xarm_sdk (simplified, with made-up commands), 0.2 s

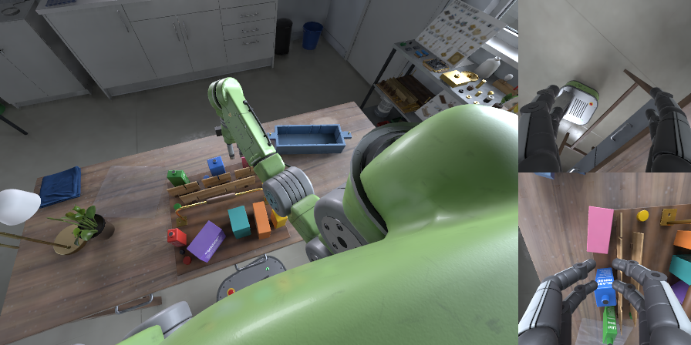R 525 -179 157, 0 0 -100, -97 25 0, 22, tips 18 -19 147, 18 19 146, -18 19 146, -18 -19 146. L 63 597 124, 0 0 -100, 89 45 0, 126, tips 18 74 147, 18 -74 147, -18 -74 147, -18 74 147. Base. Head -30 60. Camera 89 -32 769, 43 -25 -87, -50 -87 0
right.set_servo_cartesian([525.4, -179.2, 157.1, -180.0, 0.2, -104.4])
right.set_gripper_position(149)
right.move_thumb(18.4, -19.4, 146.6)
right.move_index(18.4, 18.8, 146.3)
right.move_middle(-18.4, 18.8, 146.3)
right.move_ring(-18.4, -18.9, 146.3)
left.set_servo_cartesian([63.2, 597.5, 124.2, 180.0, 0.0, 116.7])
left.set_gripper_position(850)
left.move_thumb(18.4, 74.0, 146.6)
left.move_index(18.4, -74.1, 146.5)
left.move_middle(-18.4, -74.1, 146.5)
left.move_ring(-18.4, 74.1, 146.5)
base.move(0.0, 0.0, 0.0)
head.move(-30.0, 60.0)

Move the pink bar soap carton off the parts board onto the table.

right.set_servo_cartesian([520.6, -218.7, 145.6, -180.0, 0.1, -109.9])
right.set_gripper_position(241)
right.move_thumb(18.4, -27.4, 146.6)
right.move_index(18.4, 27.8, 146.3)
right.move_middle(-18.4, 27.8, 146.3)
right.move_ring(-18.4, -27.9, 146.3)
left.set_servo_cartesian([63.4, 597.7, 124.1, 180.0, 0.0, 116.7])
base.move(0.1, 0.0, 0.0)
